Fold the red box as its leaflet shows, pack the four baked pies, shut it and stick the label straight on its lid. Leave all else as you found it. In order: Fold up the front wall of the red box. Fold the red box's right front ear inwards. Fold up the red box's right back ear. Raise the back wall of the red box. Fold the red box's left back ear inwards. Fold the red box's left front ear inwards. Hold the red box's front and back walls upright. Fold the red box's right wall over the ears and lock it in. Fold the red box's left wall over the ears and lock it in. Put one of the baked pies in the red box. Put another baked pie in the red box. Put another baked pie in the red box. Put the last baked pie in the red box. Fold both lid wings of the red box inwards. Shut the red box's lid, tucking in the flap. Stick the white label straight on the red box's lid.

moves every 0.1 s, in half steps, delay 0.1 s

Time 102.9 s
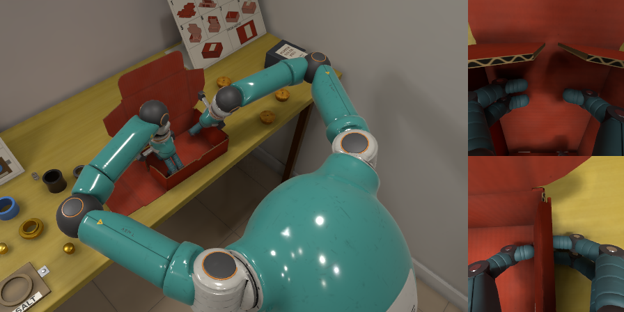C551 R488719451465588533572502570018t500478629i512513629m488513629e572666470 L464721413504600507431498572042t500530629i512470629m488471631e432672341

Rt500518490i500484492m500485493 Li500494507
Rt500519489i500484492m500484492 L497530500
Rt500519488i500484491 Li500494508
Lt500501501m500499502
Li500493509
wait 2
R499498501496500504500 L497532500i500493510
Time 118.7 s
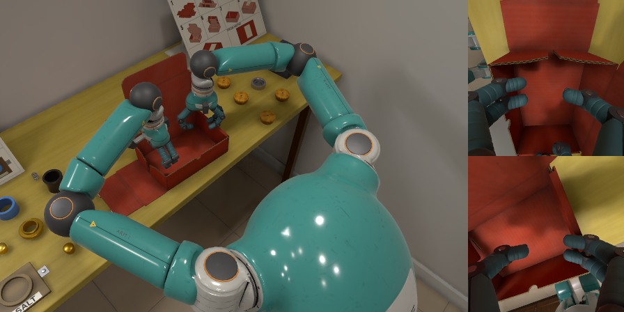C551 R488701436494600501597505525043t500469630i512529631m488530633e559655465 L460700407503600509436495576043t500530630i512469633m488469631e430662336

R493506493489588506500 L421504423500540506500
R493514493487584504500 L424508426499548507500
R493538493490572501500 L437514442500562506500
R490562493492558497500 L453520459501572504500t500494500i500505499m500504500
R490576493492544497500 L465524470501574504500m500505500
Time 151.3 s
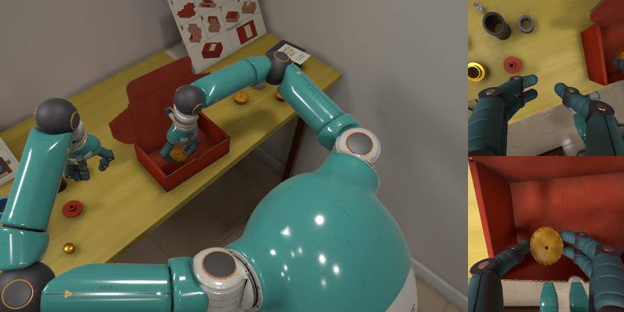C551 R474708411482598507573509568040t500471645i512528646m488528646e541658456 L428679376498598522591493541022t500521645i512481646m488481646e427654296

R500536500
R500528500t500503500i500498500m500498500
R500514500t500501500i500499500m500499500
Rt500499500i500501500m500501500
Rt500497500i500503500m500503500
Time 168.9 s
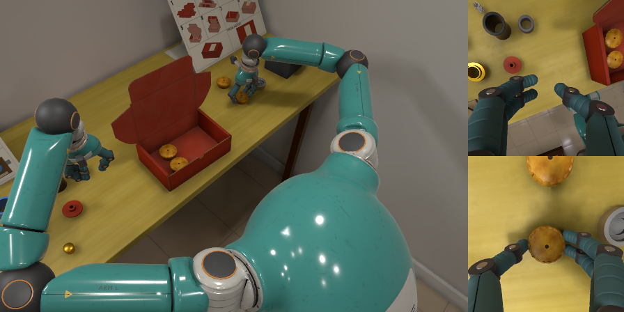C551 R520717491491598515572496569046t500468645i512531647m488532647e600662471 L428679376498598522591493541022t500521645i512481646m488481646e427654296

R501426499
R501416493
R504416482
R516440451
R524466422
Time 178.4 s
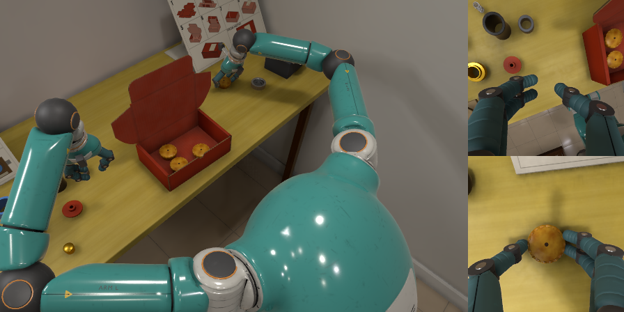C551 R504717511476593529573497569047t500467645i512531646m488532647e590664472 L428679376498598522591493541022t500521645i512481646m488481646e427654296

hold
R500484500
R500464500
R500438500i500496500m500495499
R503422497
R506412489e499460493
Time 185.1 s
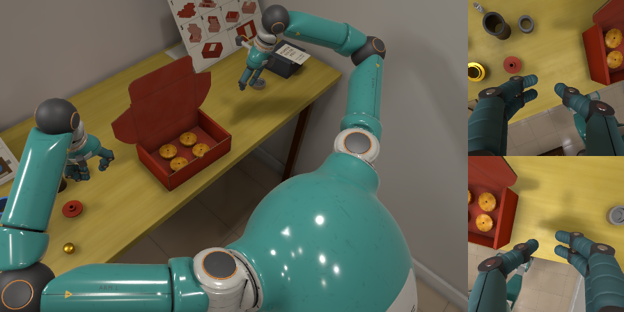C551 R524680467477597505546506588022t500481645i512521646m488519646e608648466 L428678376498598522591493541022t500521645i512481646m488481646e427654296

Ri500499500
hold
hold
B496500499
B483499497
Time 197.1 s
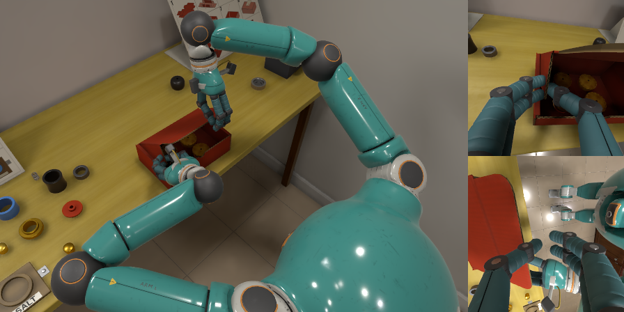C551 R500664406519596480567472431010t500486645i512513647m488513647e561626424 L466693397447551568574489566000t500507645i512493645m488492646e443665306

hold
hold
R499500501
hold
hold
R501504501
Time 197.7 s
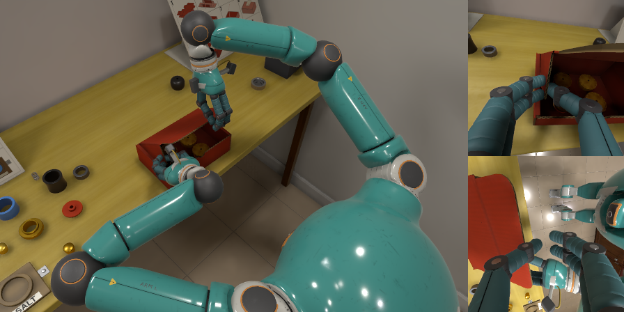C551 R500664406519596480567472431010t500486645i512513647m488513647e561627424 L466693397447551568574489566000t500507645i512493645m488492646e443665306

R501516501
R503528503500498500500
R504532501501496501500
R507532498504496504500
R508532494507500507500
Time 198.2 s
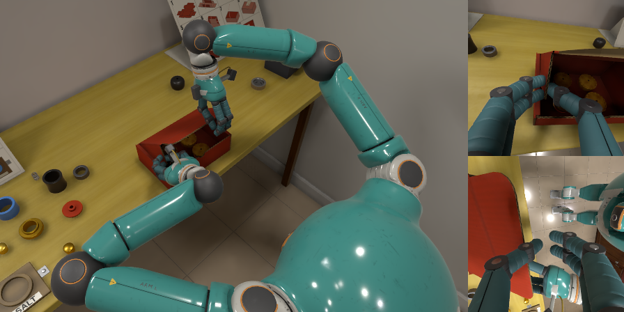C551 R501669406519596481569473432008t500488645i512513647m488513647e563628426 L466693397447551568574489566000t500507645i512493645m488492646e443665306

R510534493509500508500t500497501 Lt500487493i500507498
R508536494510500510500t500496502
R506538494512500511500t500495502 Lt500490495i500505498m500510496
R504538496512502511500t500494502 Lt500497498i500502499m500503498
R503538497512502511500t500493502 Lt500501500i500499500m500499500
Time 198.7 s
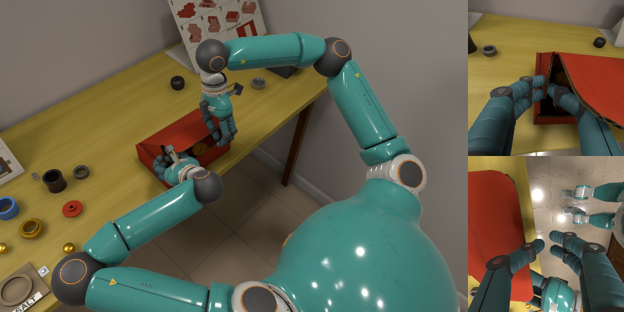C551 R503678404509599491571487431006t500489644i512513647m488513647e569628431 L466693397447551568574489566000t500508645i512493646m488491647e443665306

R501526501507500507500t500493502 Lt500502500i500498500m500498500
Rt500493502 L504498498499500499500t500503500i500497500m500497500
Rt500494502 L515494487494498494500t500503500
L528490477488496492500
L532488472486494489500t500502500
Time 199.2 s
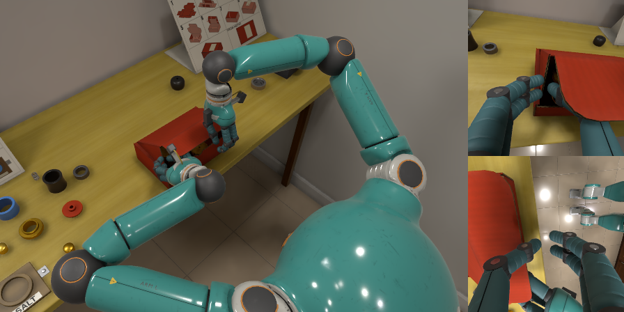C551 R504681404505600495571493430011t500485646i512513647m488513647e571628433 L469692395448554566573489567005t500511645i512489646m488488647e444664306

L526490470484494488500t500502500
L496494463483496489500i500499500e499472477
Rt500498501 L466498457480496492500i500498501
L454498453479496493500
L448496456480500492500t500505501i500495501m500495500
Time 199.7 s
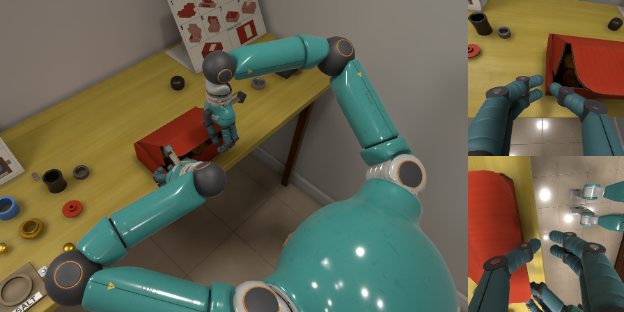C551 R504681404505600495571493430011t500484646i512513647m488513647e571629433 L469690384450568554570494572008t500513645i512488646m488487647e444658303

Rt500498501 L430486480481512482500t500513500i500487500m500487500
Rt500498501 L411472509484524471500t500521500i500479500m500479500
Rt500499500 L409468535491534466500t500526500i500474500m500474500
L419472556498540465500t500527500i500473500m500473500
R499502501 L440482578508544466500
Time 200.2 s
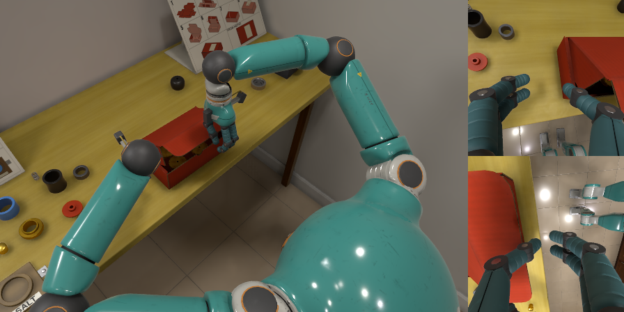C551 R504681404505600495571493430011t500485646i512513647m488513647e571629433 L449685385478584550580486558054t500537646i512465647m488465647e444656286

Rt500499500 L457490592516546466500
L468496591516542468500
L470498587516538471500t500501500
L477498583514534474500
L489500578512528478500
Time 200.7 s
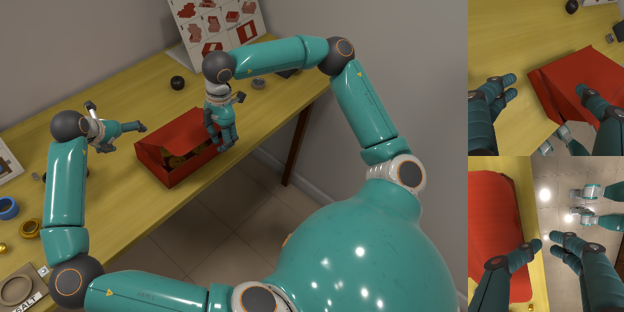C551 R504681404505600495571493430010t500486645i512513647m488513647e571629433 L440683408527576560586454520083t500551646i512451647m488451647e443664304

L502502579511524483500
L526510577507514490500
L550514578503506497500
Rt500498501 L563514576500500500500
L565514573
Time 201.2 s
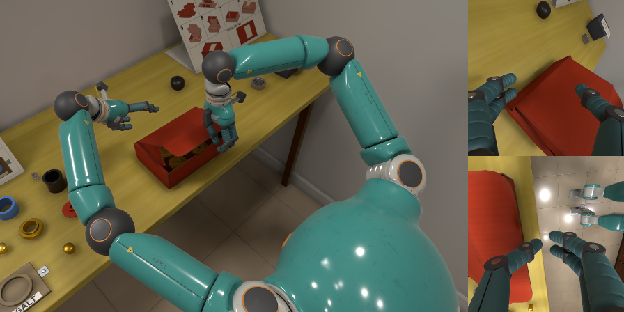C551 R504681404505600495571493430010t500486645i512513647m488513647e571629433 L448685430545568558582443503083t500551646i512451647m488450647e452666330

L562522568
L558530558
L543538536501500499500
L526548514
L518542495
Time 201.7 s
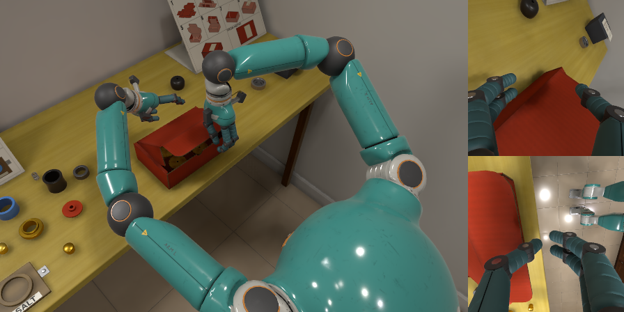C551 R504681404505600495571493430010t500486646i512513647m488513647e571629433 L463692444545568559582443503083t500551646i512451647m488450647e459669341

L521524487
L521514481
L518508481
Rt500497501 L511504488
hold
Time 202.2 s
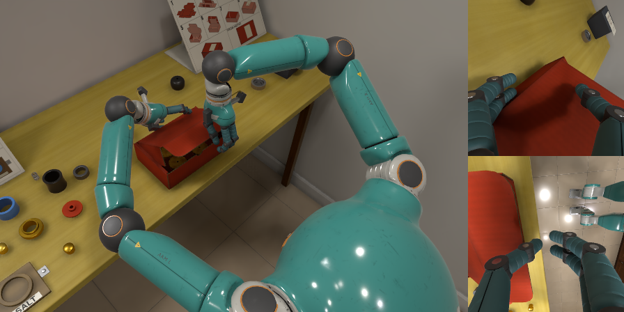C551 R504681404505600495571493430009t500487645i512513647m488513647e571629433 L467697441544567559582443503084t500551646i512451647m488448647e455675335

hold
R496518504504500504500 L503504497499502501500m500503500
R492536509510500510500e509500505 L503504497497502503500m500504500
R489544512512500511500t500495501 L503504497496502504500
R488542513510500512500t500492502 L503504497496504504500m500505500
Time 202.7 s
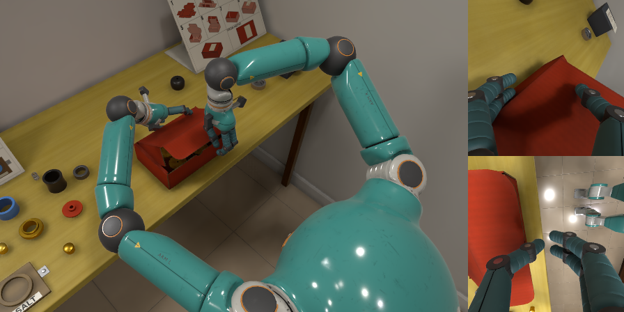C551 R503686405500600500571500430006t500490644i512513647m488513647e572629433 L468698441544568559584445502084t500551646i512451647m488448646e455675335

R488544513510500512500 L500504497497504503500
R488540513510500510500t500491503 L501504496497504503500m500505500
R485538516509500508500t500491503 L501506496497504506500
R483536517507500507500t500491503 L503506497497504506500
R485532516t500492502 L503506497497506506500m500504500
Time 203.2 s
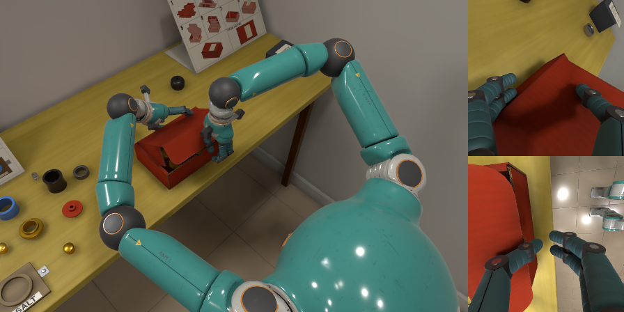C551 R500697408491599508571512431010t500486646i512513647m488513647e572631435 L468698440543570557586448500084t500552646i512451647m488450646e455674336

R488524513 L503506497496506507500t500498500
R490522510 L503506497497506509500
R493524507t500497500 L503506497499506507500
R494518506t500498500
Rt500500499
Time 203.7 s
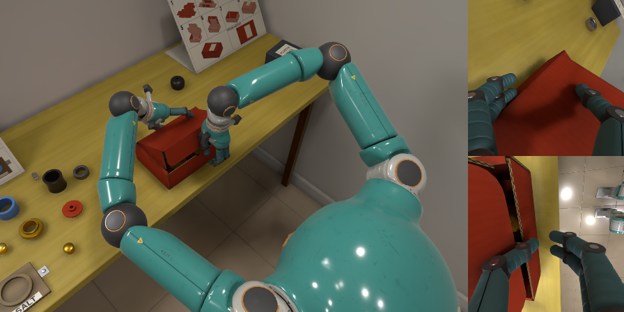C551 R498703410490599510571514431014t500482647i512513647m488513647e571635436 L468698440542573554588452497083t500552645i512451647m488450646e456673337

L500504497t500498500
Rt500501500
R496504504t500501500 L501506499497500503500
R497510503t500501500 L501506499494504506500m500503501
R500516500 L503508497493506510500
R501520499 L504508498492508514500
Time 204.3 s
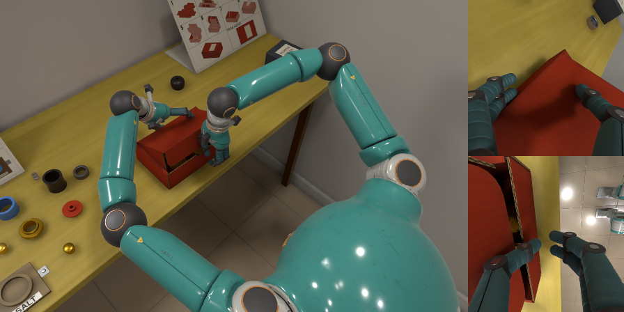C551 R498704410489599510571515431011t500485646i512513647m488513647e571635436 L468698440541574554589454497083t500551645i512451647m488450646e456672337

R501520499t500499500 L504510498490508516500m500503500
R501518499t500499500 L506512497490508516500t500498500
R503514497 L506512497490508513500
R514502488 L504512498493506510500
R528486480 L503510497m500502500
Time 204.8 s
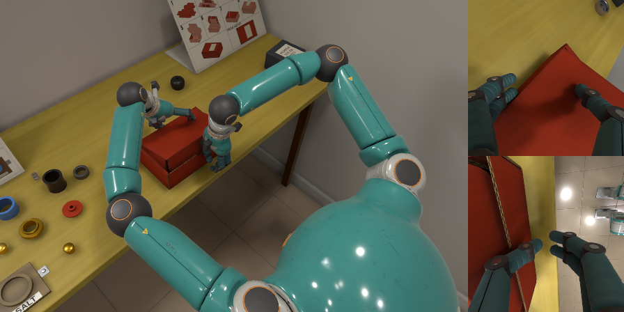C551 R499709408490599510571514431009t500487645i512513647m488513647e570637437 L469699440535581546593464493082t500551645i512451647m488451647e459668341

R528468480500500500500
R517452494501500501500t500501500e521468495
R496432516503500503500
R480424533503500503500
R482448524 Lt500499501m500501500
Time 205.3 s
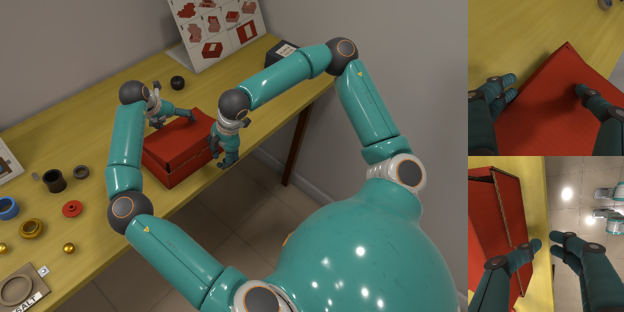C551 R503698407488599511571516431010t500486646i512513647m488513647e575631436 L469700440534583545594466493082t500551645i512451647m488451647e459668341

Lm500501499
hold
R500500500
Lm500500499
R497498503 L503508500494502506500m500500501
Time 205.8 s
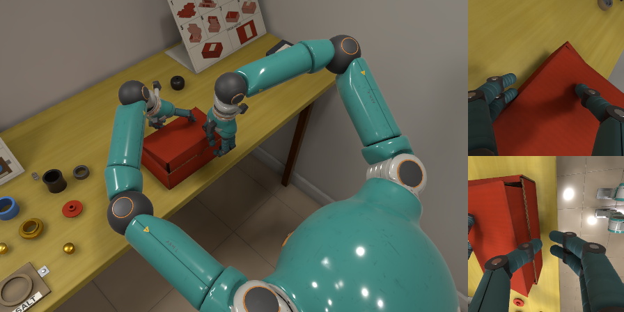C551 R501692410488599512571517432010t500486646i512513647m488513647e576629436 L469700440534583545594465492083t500551646i512451647m488451646e459668341

R493498507 L504510501489504512500
R492498509 L504510501488504513500m500500501
R492498509 L503510503489502514500
R493496507 L504510504489502514500
R493496507 L504510504488504513500
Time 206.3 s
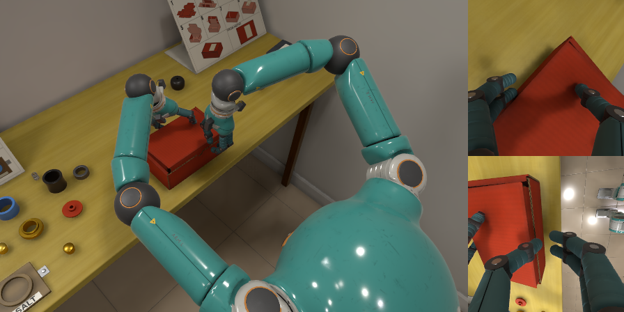C551 R499691412488599512571517431010t500486646i512513647m488513647e575630435 L470701440528589537596473493083t500551646i512451647m488450647e462665345

R492496509 L506510503488504513500t500499500
R492498509 L504510501489502514500
R493498507 L503508503489502514500
R490498510 L503508503490502513500
R477500525 L504510501493502510500
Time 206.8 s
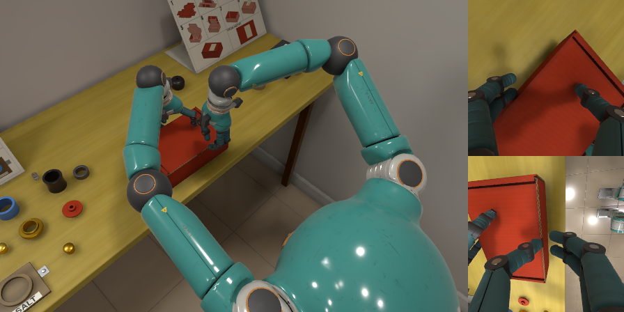C551 R497690414488599512571517431010t500486646i512513647m488513647e574630435 L470702440519594527598482492082t500550646i512451647m488450647e468661351

R463508536 Lt500501500
R461518538
R468524530501500501500
R483528517 Lt500501500
R494528506
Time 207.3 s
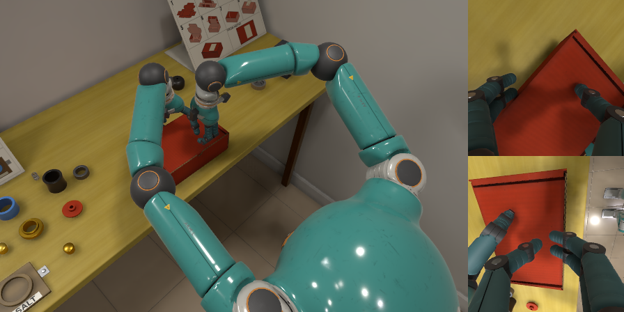C551 R489694422488599512571517431010t500486646i512513647m488513647e569634435 L470702440518595526598484492082t500550645i512451647m488450647e470660352

R499526501
R500522500 Lt500502501
R500520500
R501518501
R501518501 Lt500503501
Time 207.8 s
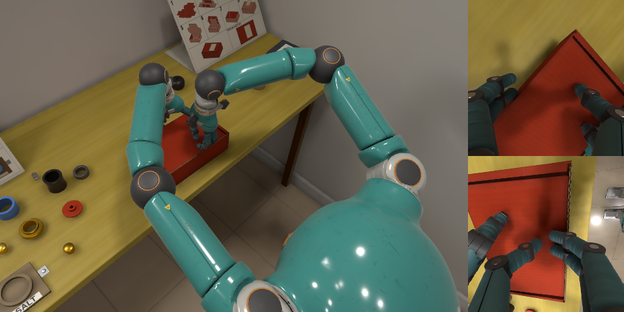C551 R489700422488598512571517432009t500486646i512512646m488513646e568637436 L470702440518595526598484492082t500550645i512451647m488450647e470660352

R500524503i500502500 Lt500503500
R499524504i500503501m500502501
Rm500504502
Ri500506503
Rm500505503
R497516506t500495500i500512504m500511504 L500508503t500496501i500504500m500499500
R499498504t500494500i500515504m500514504e501490496 L497496503501500499500t500488500i500512500
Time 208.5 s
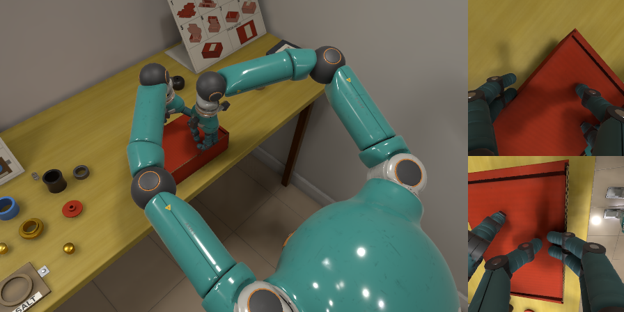C551 R489701421487598512571518432007t500486646i512510644m488510645e568638436 L471702440517595526598484492084t500552645i512451647m488450647e470660352

R503476503i500517504m500515504 L494480503506500494500
R517456500503500503500i500515503m500514503 L493464502510498493500t500490500i500512500
R533446501506500508500i500502500m500502500 L496456499511498491500t500495500i500512500
R565454507512500511500i500495499m500496499 L494460494510496490500t500493500i500512500
R592466516516502515500i500493498m500494498 L488466489507490490500t500489500i500512500
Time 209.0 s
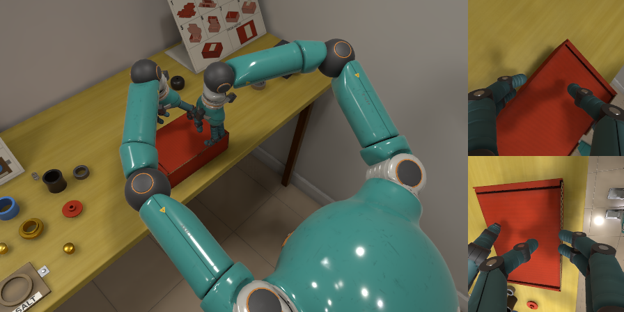C551 R494692422484597515570522432027t500480646i512525648m488524648e573632436 L470694440523592533597478492063t500539646i512467647m488449647e468659350

R604470524517500519500 L482476472498480490500t500488500i500512500
R600476534517498519500 L478486457491472492500t500488500i500512500
R590486553516498515500e621506518 L473492450487468493500t500487500i500506500
R578494572513498512500e616518511 L475496448486466495500t500495500i500501500m500501500
R569500585510498510500e609530507 L476498450486466495500t500494498i500505498m500508500e476488458
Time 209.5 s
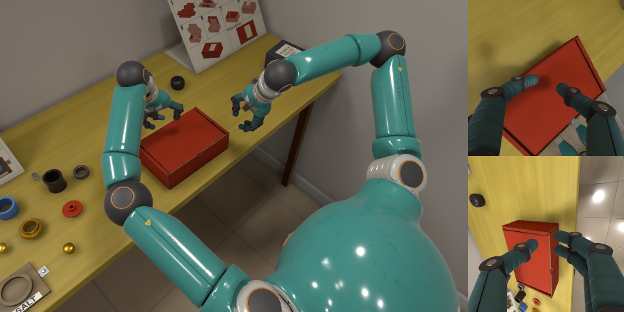C551 R520685433467590530565544438022t500480646i512519647m488519647e605629443 L464689430522592534595472516039t500522646i512482647m488449647e460657341

R563504590509498508500e603538505 L475498448486466495500t500497500i500502500m500503500
R562506592510496510500e600538496 L475494448486468495500t500497500i500502500m500510500
R563506590509496511500e599538486 L475498448484468496500m500512500
R563506590509496511500e591536479 L476498450486466495500
R562504592510498510500 L475496448486466495500m500512500
